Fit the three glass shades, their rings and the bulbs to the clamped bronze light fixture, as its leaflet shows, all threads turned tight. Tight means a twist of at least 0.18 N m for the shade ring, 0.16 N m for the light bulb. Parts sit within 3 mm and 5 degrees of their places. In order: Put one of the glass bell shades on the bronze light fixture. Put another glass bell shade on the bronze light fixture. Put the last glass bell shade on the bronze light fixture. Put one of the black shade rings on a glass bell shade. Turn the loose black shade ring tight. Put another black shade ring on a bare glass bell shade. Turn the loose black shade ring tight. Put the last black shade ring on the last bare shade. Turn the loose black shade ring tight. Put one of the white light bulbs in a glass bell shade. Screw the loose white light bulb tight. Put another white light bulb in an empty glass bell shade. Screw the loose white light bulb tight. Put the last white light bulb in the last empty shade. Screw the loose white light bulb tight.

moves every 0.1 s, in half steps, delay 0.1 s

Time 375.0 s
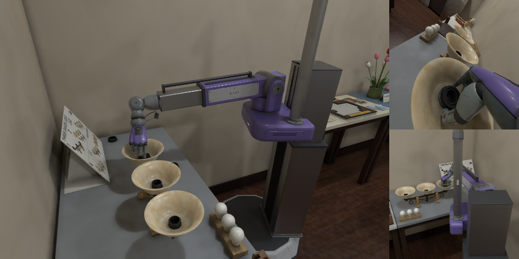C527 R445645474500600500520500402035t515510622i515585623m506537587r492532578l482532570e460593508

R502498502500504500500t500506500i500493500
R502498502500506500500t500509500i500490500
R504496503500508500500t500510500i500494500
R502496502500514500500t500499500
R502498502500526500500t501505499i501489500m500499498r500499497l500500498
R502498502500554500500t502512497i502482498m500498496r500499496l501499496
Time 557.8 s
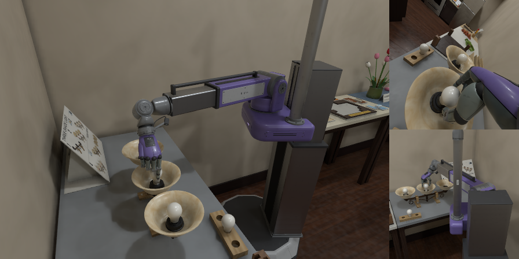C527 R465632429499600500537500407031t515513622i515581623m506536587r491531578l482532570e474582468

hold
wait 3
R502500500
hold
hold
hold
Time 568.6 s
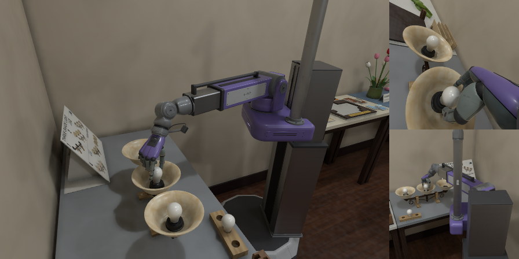C527 R466633429500600501467501406031t515513622i515582623m506536586r492531577l482532569e494582470

R500498502498396498500m500500501
R500498502498412498500
R502496500498446498500
R502496500498476498500
hold
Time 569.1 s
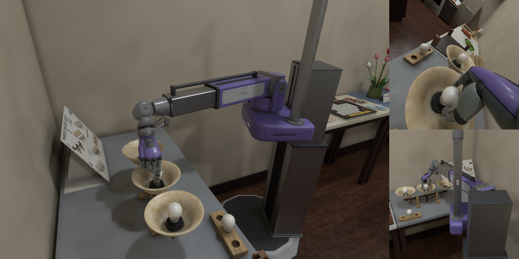C527 R465633429499600500536500407031t515513622i515582623m506536587r492531579l482532570e474583468

hold
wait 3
R502500502
hold
hold
hold
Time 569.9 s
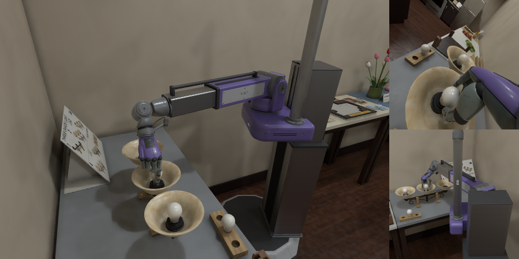C527 R466634429500600500537500407031t515513622i515582623m506536587r492531579l482532570e473583467

R500498502500502500500t500503500i500496500
R500498502500504500500t500506500i500493500
R502498502500506500500t500510500i500490500
R502498502500508500500t500509500i500495500
R502498502500514500500t501500500
R502498500500526500500t502508498i502488499m500499497r500499496l501500498
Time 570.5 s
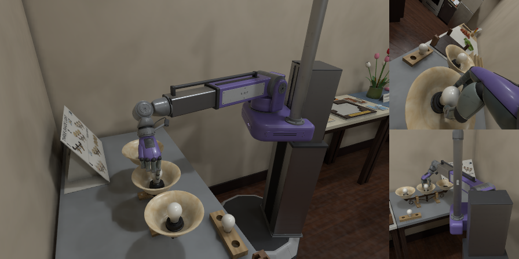C527 R465634429500600500533500405023t514518623i515577623m506536587r492531579l482532570e474583468

R502498500500554500500t502516496i502480497m500498496l502499496
R502498502500580500500t502519495i502479497m500498496r500499496
R501496504500598502500t503523494i502477496m500498496r500499496l502499496
R502496502500606502500t503522494m500498496r500499496l501499496
R502496502500610502500m500499496r500499496l501499496
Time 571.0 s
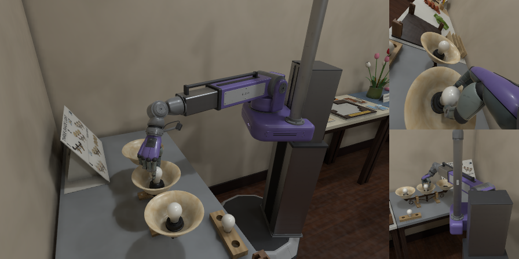C527 R465634429501600500474501403021t515518622i516575623m506534582r492530574l483531565e487583471

R504496503502612502500m500499496r500499496l501499496
R504496503502612502500m501499496r500499496l501500497
R502496502502610502500m501499496r500499496l501500497
R502496502502612502500i502476495m500499496r500499496
R502496502502614502500m500499496r500499496l500501498
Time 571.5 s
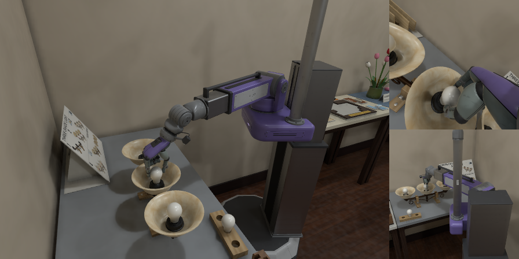C527 R465634429501600500406501466020t515519622i515575623m507532576r492529569l484530560e506583462

R502496502502612502500
R502496502502612500500m500500497r500500497l500501499
R502496502502612500500
R502496502502610498500
R502496502502602498500i503478496m500501498r499501498
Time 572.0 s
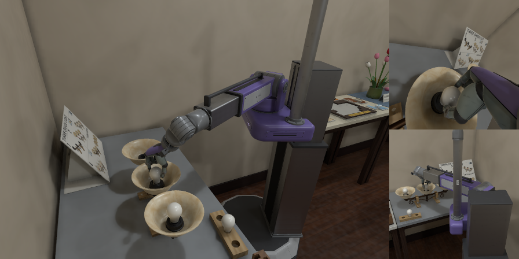C527 R465634429500600499419501558019t515518622i514574623m507532571r492528565l483531557e507583439

R502496500504588499500
R502496500502556498500
hold
hold
hold
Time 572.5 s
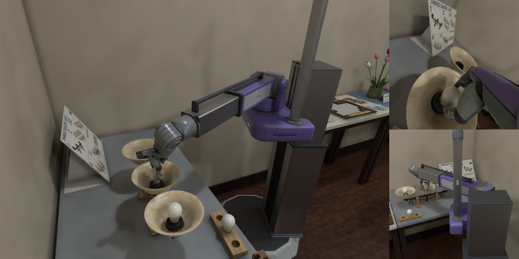C527 R465634429500600500457500590020t515518622i514574623m507532569r492529565l483531557e497583426

hold
hold
R502494500
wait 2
R502494502500498500500t502516496i503483497
R502494502500494500500t501506499i501494499r500500499
R502494502500486500500t500499500i500501500r500499500
R502494502500474500500r499500500
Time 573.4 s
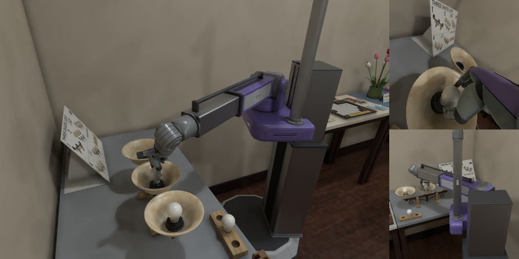C527 R465634429500600500455500589021t515518622i515575623m507532569r492529565l483531557e497583426

R502494502500446500500t499499500i500501500r500500499
R502496502500422500500r500501500
R502498502498402502500t499498500i500502500
R502500502498392502500t500495500i500506500m500500505r500500503l500500503
R502498502498386502500t500496500m500501510r500501507l499500505
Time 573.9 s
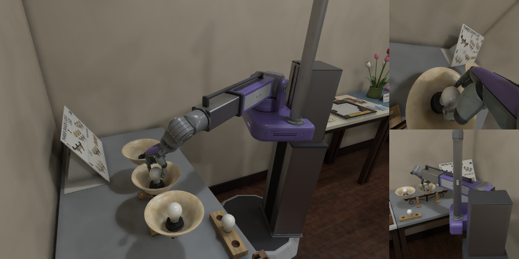C527 R465634429501600500412500548025t514515622i514578623m507532570r492529566l483531557e506583436

R502498502498388500500t500499500i500503500m499502512l499501510
R502498502498390502500m499502510l499501506
R502498502498388502500m499503508r499502506l500501507
R502498502498388502500m500501503r499501503
R499498504496388499500m500501503r499501503l500501504
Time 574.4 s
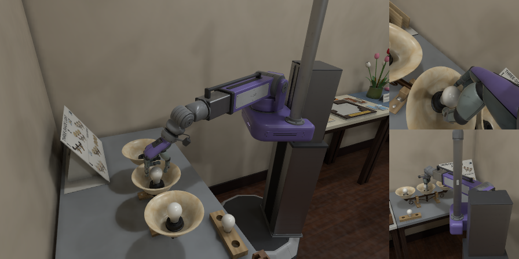C527 R466634429500600502411501454031t514513622i515583623m506535584r492531575l482532567e508583460

R499498504496390499500m500501502r500500502
R498496502496388499500l500501502
R500496502498386498500
R500498502498388498500
R500498502496398497500
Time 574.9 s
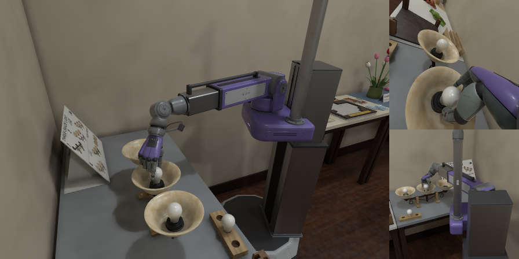C527 R466634429499600502487501401031t514513622i515583623m506536587r491531578l482533570e489583471

R502498502496412497500
R502496502498444498500
hold
R502498502500496498500
hold
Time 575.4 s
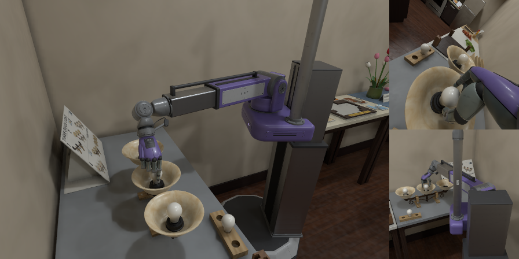C527 R466634429499600500537500407031t514513622i515583623m506536587r491531578l482533570e474583468

hold
hold
hold
R502500502
hold
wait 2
